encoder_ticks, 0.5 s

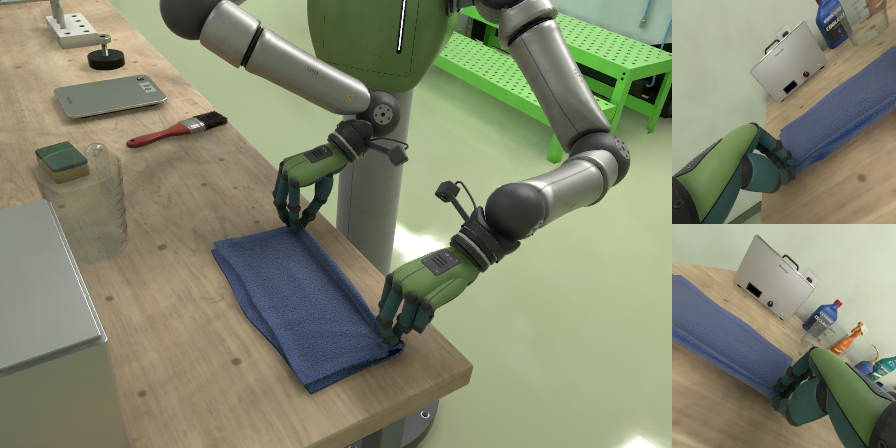R joints 90 -2 -116 103 55 -111 148, 463 6 930, 22 -18 -96, 73 -62 29, 0, tips 16 33 124, 22 48 125, 5 47 125, -12 47 122, -28 49 109. L joints 34 42 -30 90 68 -49 -22, 636 226 930, 25 -19 -95, -73 60 -31, 0, tips 16 -38 125, 25 -52 126, 5 -51 125, -10 -43 56, -22 -42 51. Camera 1219 337 1511, -77 -26 -58, -36 93 5
3069,2027,727,3221,2673,787,3732,0,16,33,124,22,48,125,5,47,125,-12,47,122,-28,49,109,2437,2520,1702,3070,2827,1488,1799,0,16,-38,125,25,-52,126,5,-51,125,-10,-43,56,-22,-42,51

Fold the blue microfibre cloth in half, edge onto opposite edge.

3051,2026,738,3217,2656,767,3722,0,16,40,121,21,50,125,4,53,125,-13,56,123,-30,57,111,2437,2521,1701,3072,2825,1486,1800,0,16,-47,121,24,-52,125,6,-53,124,-10,-42,57,-21,-41,52
